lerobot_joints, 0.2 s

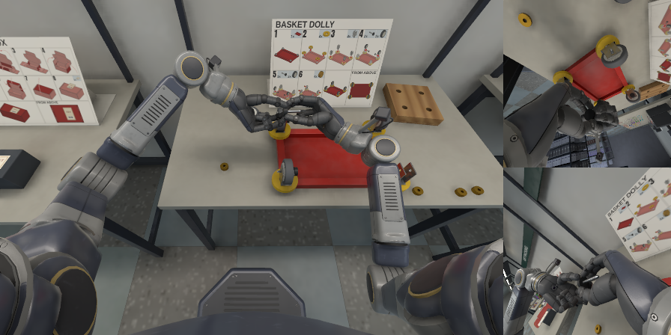R joints 55 21 -50 95 98 -56 16, 515 -96 223, 0 100 -1, 100 0 9, 18, tips 16 29 124, 24 63 125, 6 62 125, -10 43 56, -22 42 51. L joints 22 62 -59 79 95 -76 139, 515 -78 224, 2 -100 0, 12 0 99, 18, tips 15 -30 124, 24 -63 125, 6 -63 126, -10 -40 61, -20 -39 55. Torso joints 551. Base. Head 0 57. Camera 104 0 598, 54 0 -84, 0 -100 0
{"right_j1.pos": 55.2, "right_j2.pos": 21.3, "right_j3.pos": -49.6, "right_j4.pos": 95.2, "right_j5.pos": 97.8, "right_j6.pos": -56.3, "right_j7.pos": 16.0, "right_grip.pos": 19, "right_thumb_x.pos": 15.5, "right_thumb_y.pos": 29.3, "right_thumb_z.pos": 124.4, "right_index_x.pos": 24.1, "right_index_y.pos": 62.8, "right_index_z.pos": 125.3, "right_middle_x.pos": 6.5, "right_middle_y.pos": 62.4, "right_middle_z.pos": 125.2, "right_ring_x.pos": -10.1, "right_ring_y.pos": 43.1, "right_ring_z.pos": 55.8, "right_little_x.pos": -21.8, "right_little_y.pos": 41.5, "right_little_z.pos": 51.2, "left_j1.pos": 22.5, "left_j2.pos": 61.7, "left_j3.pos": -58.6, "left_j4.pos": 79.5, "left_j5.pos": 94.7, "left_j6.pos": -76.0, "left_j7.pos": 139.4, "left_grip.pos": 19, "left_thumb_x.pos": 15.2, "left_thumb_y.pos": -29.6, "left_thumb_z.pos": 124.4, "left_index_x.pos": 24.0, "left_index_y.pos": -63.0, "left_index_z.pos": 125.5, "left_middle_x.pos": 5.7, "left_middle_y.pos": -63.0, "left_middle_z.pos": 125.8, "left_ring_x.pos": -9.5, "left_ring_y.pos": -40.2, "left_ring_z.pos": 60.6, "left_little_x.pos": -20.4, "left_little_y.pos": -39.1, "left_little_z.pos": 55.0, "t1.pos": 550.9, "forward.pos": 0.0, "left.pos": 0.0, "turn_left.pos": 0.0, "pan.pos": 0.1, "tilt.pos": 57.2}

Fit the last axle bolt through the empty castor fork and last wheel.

{"right_j1.pos": 55.3, "right_j2.pos": 21.3, "right_j3.pos": -49.6, "right_j4.pos": 95.2, "right_j5.pos": 97.8, "right_j6.pos": -56.3, "right_j7.pos": 16.0, "right_grip.pos": 4, "right_thumb_x.pos": 16.5, "right_thumb_y.pos": 42.3, "right_thumb_z.pos": 121.4, "right_index_x.pos": 22.1, "right_index_y.pos": 55.8, "right_index_z.pos": 123.3, "right_middle_x.pos": 6.5, "right_middle_y.pos": 55.4, "right_middle_z.pos": 122.2, "right_ring_x.pos": -10.4, "right_ring_y.pos": 42.6, "right_ring_z.pos": 55.9, "right_little_x.pos": -21.2, "right_little_y.pos": 41.1, "right_little_z.pos": 51.6, "left_j1.pos": 22.5, "left_j2.pos": 61.7, "left_j3.pos": -58.6, "left_j4.pos": 79.5, "left_j5.pos": 94.7, "left_j6.pos": -76.0, "left_j7.pos": 139.4, "left_grip.pos": 4, "left_thumb_x.pos": 16.8, "left_thumb_y.pos": -45.6, "left_thumb_z.pos": 119.8, "left_index_x.pos": 22.9, "left_index_y.pos": -56.2, "left_index_z.pos": 123.5, "left_middle_x.pos": 5.5, "left_middle_y.pos": -54.5, "left_middle_z.pos": 122.7, "left_ring_x.pos": -9.6, "left_ring_y.pos": -40.2, "left_ring_z.pos": 58.2, "left_little_x.pos": -20.4, "left_little_y.pos": -39.1, "left_little_z.pos": 53.5, "t1.pos": 550.9, "forward.pos": 0.2, "left.pos": 0.0, "turn_left.pos": 0.0, "pan.pos": 0.1, "tilt.pos": 57.1}
